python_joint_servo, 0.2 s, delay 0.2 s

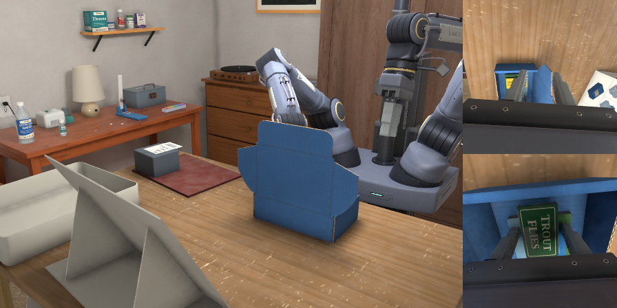R joints -4 51 26 79 -43 68 -49, 533 -55 33, 0 0 -100, -100 -5 0, 69. L joints 1 22 25 69 -34 84 -66, 537 202 291, 26 2 -97, 96 5 26, 40. Torso joints 464. Base. Camera 1479 532 570, -72 -61 -33, -64 77 -1
right.servo_j([-0.065, 0.898, 0.460, 1.384, -0.742, 1.186, -0.849])
right.gripper.move(0.069)
left.servo_j([0.015, 0.391, 0.442, 1.205, -0.599, 1.472, -1.149])
left.gripper.move(0.040)
torso.move(0.464)
base.move(0.000, 0.000, 0.000)

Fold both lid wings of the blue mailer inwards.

right.servo_j([-0.074, 0.856, 0.476, 1.362, -0.714, 1.245, -0.868])
left.servo_j([0.015, 0.390, 0.442, 1.206, -0.599, 1.471, -1.149])
